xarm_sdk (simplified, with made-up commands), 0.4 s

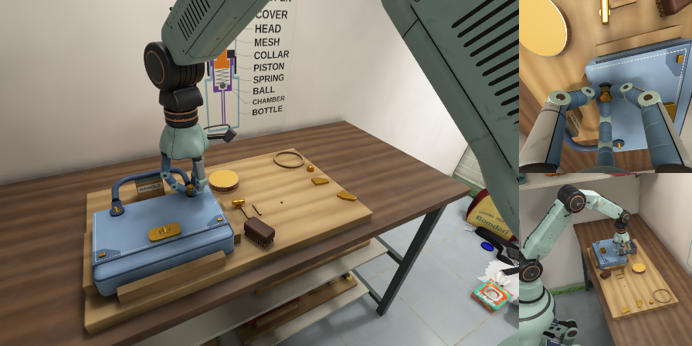R 490 188 108, 0 0 -100, -74 67 0, 16, tips 0 -16 146, 14 8 146, -14 8 146. Base. Camera 12 278 462, 73 -40 -56, -45 -89 4
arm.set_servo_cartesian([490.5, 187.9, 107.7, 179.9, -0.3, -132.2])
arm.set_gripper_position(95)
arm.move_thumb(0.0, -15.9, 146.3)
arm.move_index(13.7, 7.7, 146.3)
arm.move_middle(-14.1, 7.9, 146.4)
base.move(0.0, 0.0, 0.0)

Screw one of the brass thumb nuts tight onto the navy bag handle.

arm.set_servo_cartesian([489.8, 187.6, 105.5, 179.9, -0.2, -175.2])
arm.set_gripper_position(5)
arm.move_thumb(0.0, -2.8, 139.8)
arm.move_index(-2.1, -1.0, 136.7)
arm.move_middle(2.4, -1.7, 137.3)
